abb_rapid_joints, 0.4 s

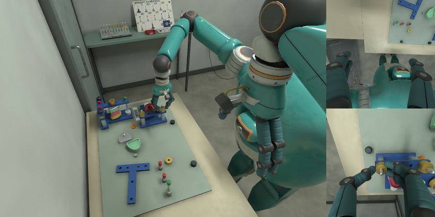R joints 112 99 -100 128 97 -73 47, 372 -330 104, 0 -1 -100, 100 5 0, 19, tips 0 -19 145, 12 17 146, -12 18 147. L joints 128 66 -54 106 -51 115 -7, 343 146 406, 0 0 -100, 0 -100 0, 126, tips 0 75 145, 12 -74 147, -12 -74 147. Torso joints 444. Base. Camera 565 336 707, -21 -72 -66, -95 30 -2
T_ROB_R: MoveAbsJ [111.6,98.6,-100.3,128.3,97.2,-72.6,47.5], vmax, fine, tool0;
T_ROB_R: g_MoveTo 18.9;
T_ROB_R: Set_thumb [0.0,-18.6,145.2];
T_ROB_R: Set_index [11.5,16.8,146.1];
T_ROB_R: Set_middle [-11.5,18.0,146.6];
T_ROB_L: MoveAbsJ [127.8,65.7,-54.4,106.3,-51.2,115.2,-6.7], vmax, fine, tool0;
T_ROB_L: g_MoveTo 126.1;
T_ROB_L: Set_thumb [0.0,75.1,145.4];
T_ROB_L: Set_index [11.5,-74.0,146.6];
T_ROB_L: Set_middle [-11.5,-74.0,146.5];
Set_torso [443.6];
Set_base [0.0,0.0,0.0];

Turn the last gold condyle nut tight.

T_ROB_R: MoveAbsJ [111.2,98.4,-100.4,128.3,96.8,-72.2,49.5], vmax, fine, tool0;
T_ROB_R: g_MoveTo 1.2;
T_ROB_R: Set_thumb [0.0,21.7,117.1];
T_ROB_R: Set_index [11.5,-16.6,128.2];
T_ROB_R: Set_middle [-11.5,-17.1,127.5];
T_ROB_L: MoveAbsJ [127.9,65.6,-54.4,106.2,-51.2,115.2,-6.7], vmax, fine, tool0;
Set_base [-0.1,0.0,0.0];
